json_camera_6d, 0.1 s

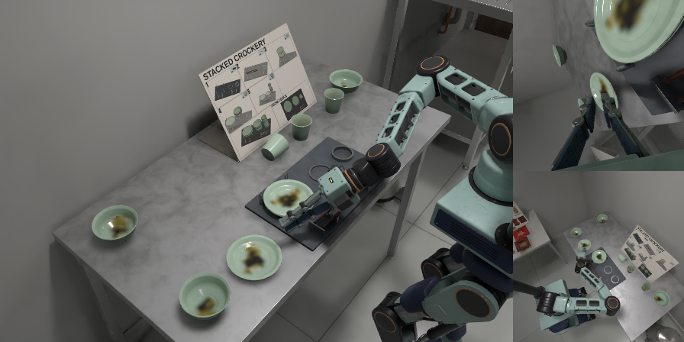R 84 132 1248, -80 56 20, 52 50 69, 16. Base. Camera 1041, -2 -73 -69
{"arm": {"position": [0.084, 0.132, 1.248], "rotation": [-0.290, -0.657, 0.696, 0.523, 0.500, 0.690], "gripper": 0.016}, "base": [0.000, 0.000, 0.000]}

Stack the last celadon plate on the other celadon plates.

{"arm": {"position": [0.091, 0.167, 1.249], "rotation": [-0.277, -0.658, 0.700, 0.521, 0.510, 0.685], "gripper": 0.016}, "base": [0.000, 0.000, 0.000]}
